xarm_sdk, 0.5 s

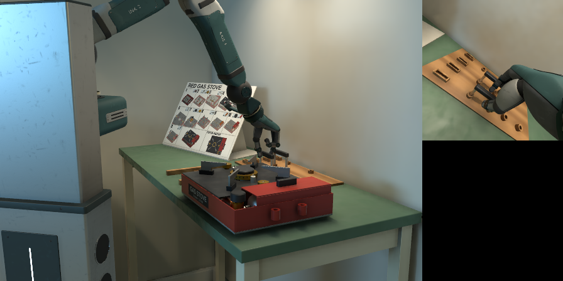R 484 -415 71, 7 5 -100, 61 -80 0, 14, tips 15 27 124, 16 67 125, 6 44 75. Base. Camera -895 -568 383, 95 23 -19, 23 -97 -1
arm.set_servo_cartesian([484.3, -414.6, 71.2, -179.9, -4.9, 37.3])
arm.set_gripper_position(121)
arm.move_thumb(15.3, 26.8, 124.5)
arm.move_index(15.7, 67.1, 125.3)
arm.move_middle(6.3, 43.6, 74.5)
base.move(0.0, 0.0, 0.0)

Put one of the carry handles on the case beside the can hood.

arm.set_servo_cartesian([484.3, -414.7, 71.3, -179.9, -4.7, 37.2])
arm.set_gripper_position(0)
arm.move_thumb(15.5, 37.2, 124.5)
arm.move_index(15.8, 58.3, 125.4)
arm.move_middle(6.3, 43.6, 74.6)
base.move(0.1, 0.0, 0.0)
